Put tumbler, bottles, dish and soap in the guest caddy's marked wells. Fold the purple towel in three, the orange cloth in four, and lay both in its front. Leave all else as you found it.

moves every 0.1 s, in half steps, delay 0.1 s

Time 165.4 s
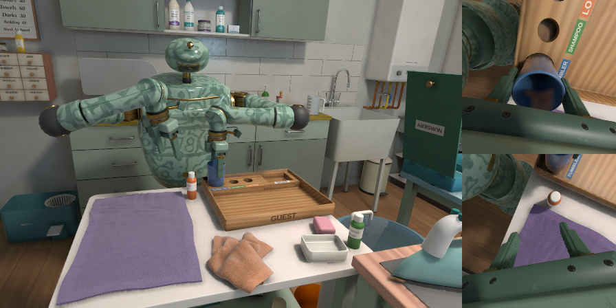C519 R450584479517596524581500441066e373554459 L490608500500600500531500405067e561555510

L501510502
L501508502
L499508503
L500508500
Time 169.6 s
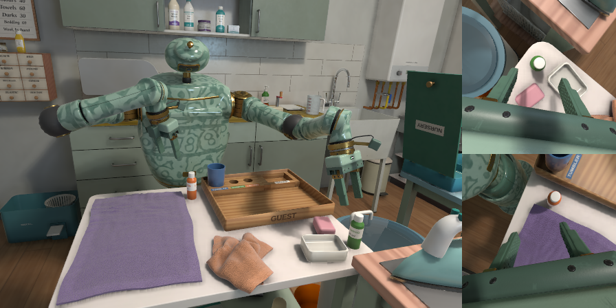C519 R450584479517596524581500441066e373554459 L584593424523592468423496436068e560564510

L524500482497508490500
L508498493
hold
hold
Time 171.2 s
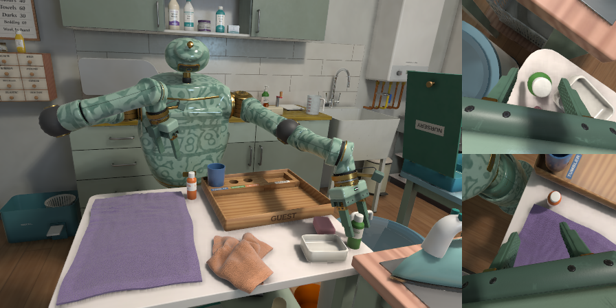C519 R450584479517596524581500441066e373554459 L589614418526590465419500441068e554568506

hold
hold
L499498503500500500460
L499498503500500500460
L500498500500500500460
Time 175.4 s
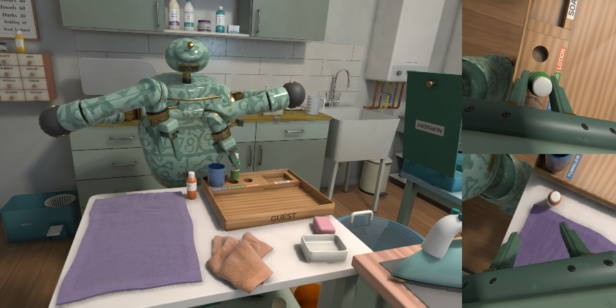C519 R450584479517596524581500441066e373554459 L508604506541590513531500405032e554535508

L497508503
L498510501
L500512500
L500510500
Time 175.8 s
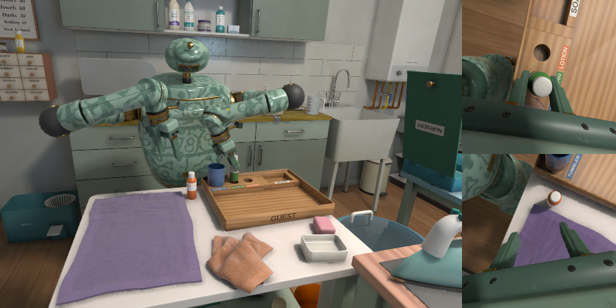C519 R450584479517596524581500441066e373554459 L507606506541590513531500405032e554536508

L500510500
L498510501
L498510501
L501510502
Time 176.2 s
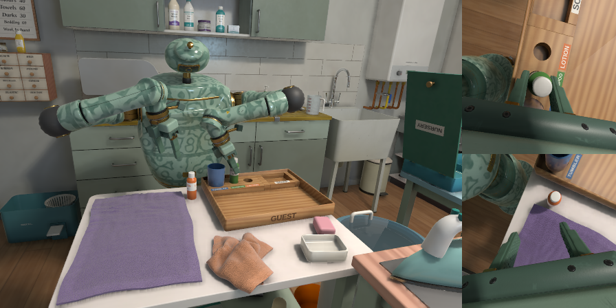C519 R450584479517596524581500441066e373554459 L507608506541590513531500405032e554539507

L501510502
L501510502
L498510501
L498510501
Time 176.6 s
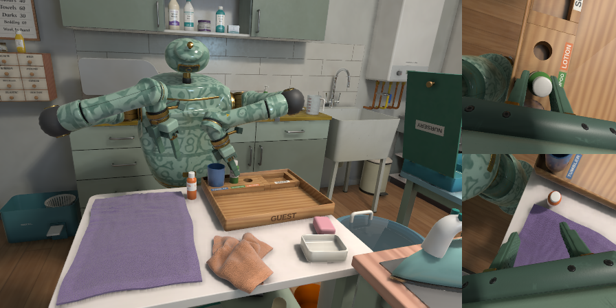C519 R450584479517596524581500441066e373554459 L508611506541590513531500405032e554540506

L501510502e499518498
L501510502
L501508502
L500504500
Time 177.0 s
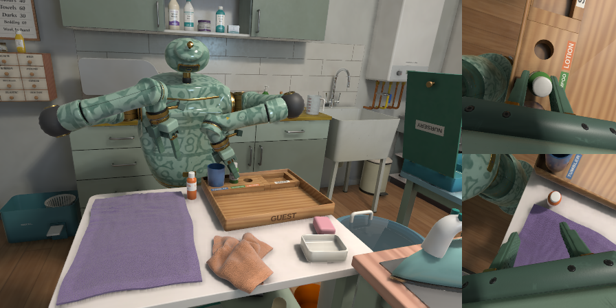C519 R450584479517596524581500441066e373554459 L507613506541590513531500405032e554544506

L500498500
hold
hold
hold
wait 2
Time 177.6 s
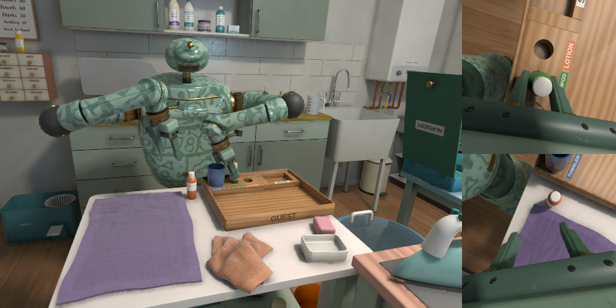C519 R450584479517596524581500441066e373554459 L507613506541590513531500405032e554544506

R512506505 L500500500500500500514
R522510510
R517508507 Le487462500
Le469422501
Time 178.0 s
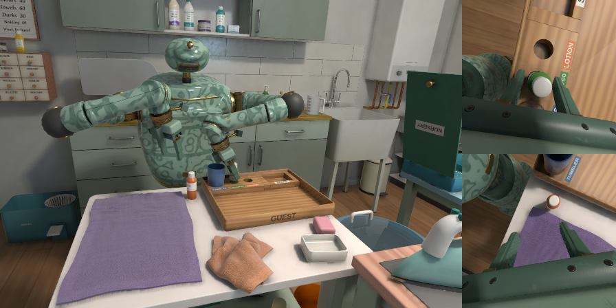C519 R453586480517596524581501441066e375555458 L508613506541590513531500405046e554544506

Le458404505
Le452410509
R501500502 Le441410512
Le432410517
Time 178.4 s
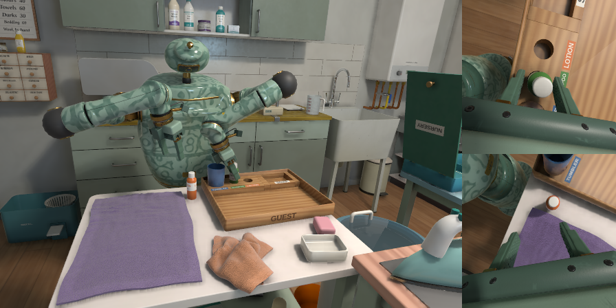C519 R453586480517596524581500441066e376555458 L508613506542590513531500405046e546526507

L498496501e422418520
Le415424525
Le407430529
Le401440531
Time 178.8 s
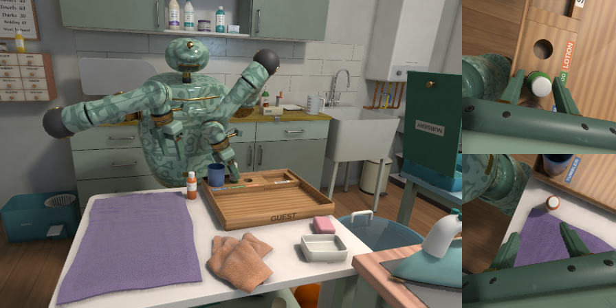C519 R453586480517596524581500441066e376555458 L508613506542590514531500405046e530508511

R505500503 L498494501498502501500e414454533
R528514510 L498476501e468466531
R552526517 L500452500e528476529
R564530522 L502424499501498502500e565472538
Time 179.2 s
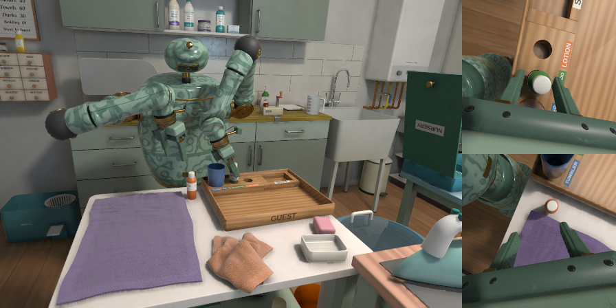C519 R457588481517596524581500441066e378556458 L507610506542590513530499405046e514498518

R501498502 L501500502500500500500e500500500
hold
hold
hold
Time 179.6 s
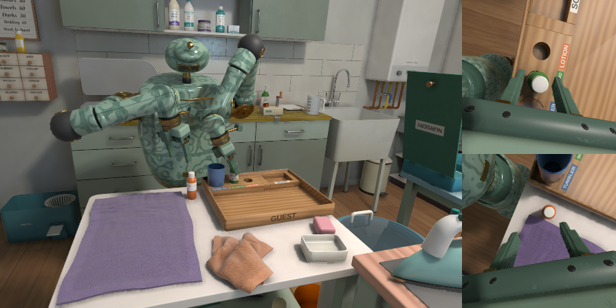C519 R458589481517596524581500441066e382557457 L507608506542590513530499405046e517497519

hold
L503498501
L514490506e529498506
R500500500 L533478513e557494516
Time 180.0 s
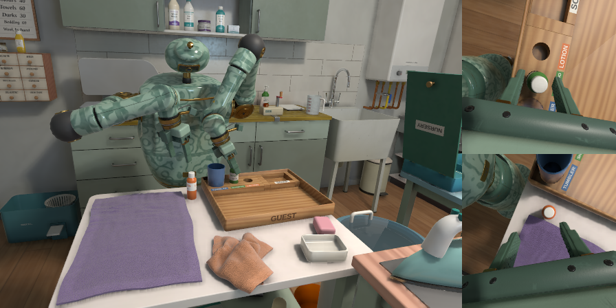C519 R459589482517596524581500441066e382557457 L508608506542590513530499405046e517497519

L548466519e582492529
L553456515498498501500e597494541
L541450491494494500500e592502540
L528450464488488502497e575510533
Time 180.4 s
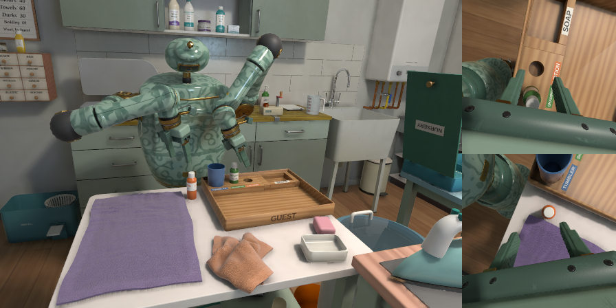C519 R459589482517596524581500441066e382557457 L517600509541591512531498405046e533495525

L525472440482480503500e564524511
L527494426477474505500e561542493
L527506420475472506500e558552486
R503500501 L527508418475474508500e557556486
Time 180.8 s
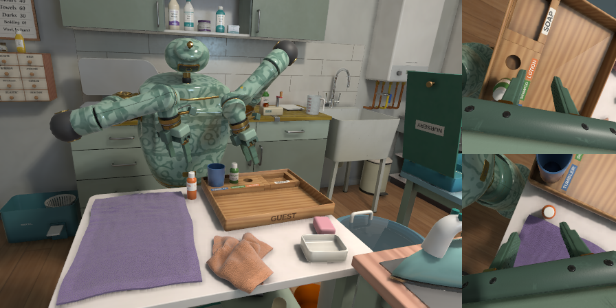C519 R459589482517596524581500441066e381557457 L523595496536593505545487412043e548500528

R510504505 L527508418475474508500e553556488
R522510510 L529506420476472510497e544556488
R534518514 L529508420476472510500e532546490
R540520515 L527508418476472510500e522536491
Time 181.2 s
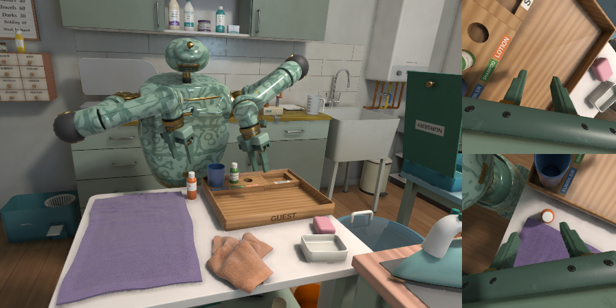C519 R462590483517596524581501441066e384557456 L529597479530595496563477426040e559512526

R535518512 L525506419476472512500e513532488
R526512509 L525506419477474514497e508528487
R514506506 L526506416477474514500
L527506418477474514500
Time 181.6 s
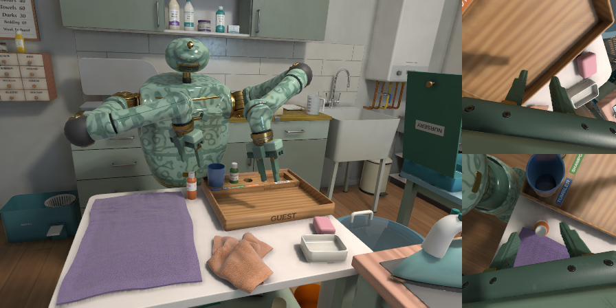C519 R469594485517596524581501441066e392560456 L535599462523596486578473444037e563519523

L527506418478472515500
L525506419480472515497
L524504417480472517500
L524504417480474517500
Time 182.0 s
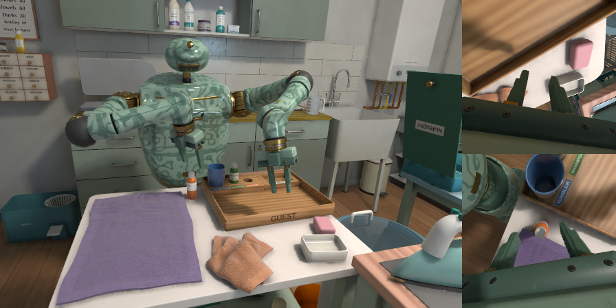C519 R469594485517596524581500441066e392560456 L541600445517596477590475465034e563526520

L526504416480474517500
L524504417479474519497
L524504417479474519500
L525504419481474519500e475536466
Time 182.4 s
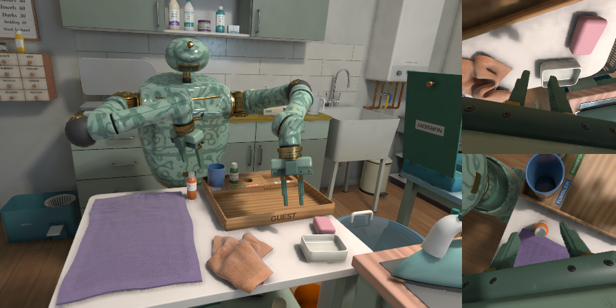C519 R469594485517596524581500441066e392560456 L546601430511594468597484483031e561533514

L523504421483474520500e468538464
L520506429485476517500e466542465
L513516450487484512500e475538472
L506526471492492507500
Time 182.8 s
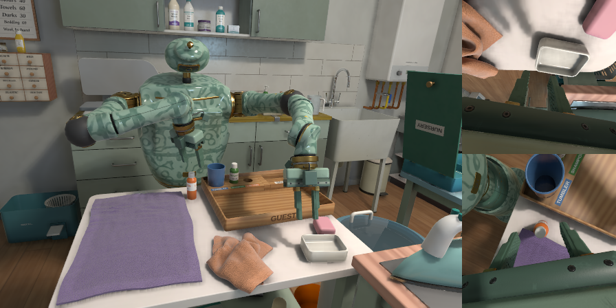C519 R469594485517596524581500441066e392560456 L552603412504591459600498505031e555542507

L500518487
hold
L497498499498500501500
hold
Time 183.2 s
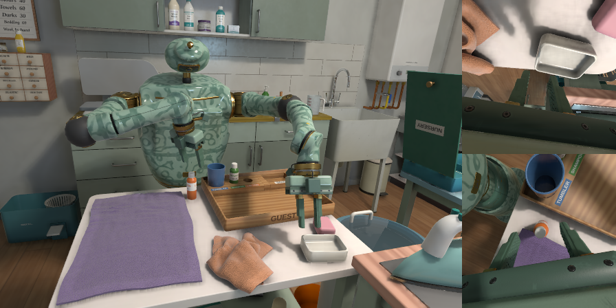C519 R469594485517596524581500441066e392560456 L552606410503590457600500507031e553546505

R498502501
R496516501
R493532504
R495548504
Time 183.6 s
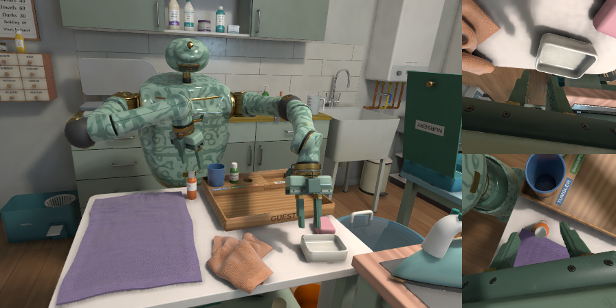C519 R469596485517596524581500441066e392561456 L552606410503590456600500507031e553546505

R496560501
R498564501
R498562501
R501548502
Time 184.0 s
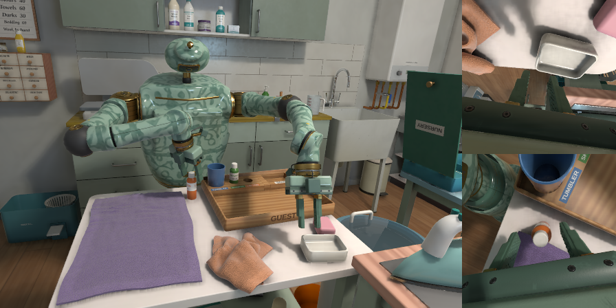C519 R468609485517596524581501441066e390568457 L552606409503590456600500507031e553546505

R501534502
R500518500
hold
hold
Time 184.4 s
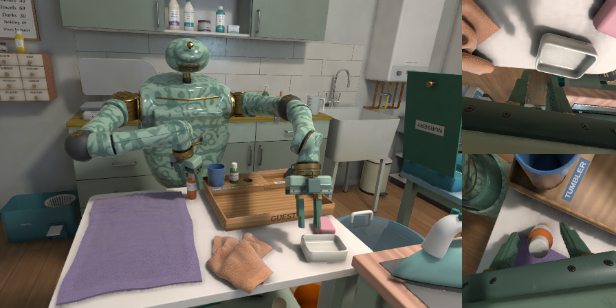C519 R468616485517596524581501441066e389572458 L552606409503590456600500507031e553546505

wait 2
R498502501500500500488
R498506501500500500460
R498506501500500500469
hold
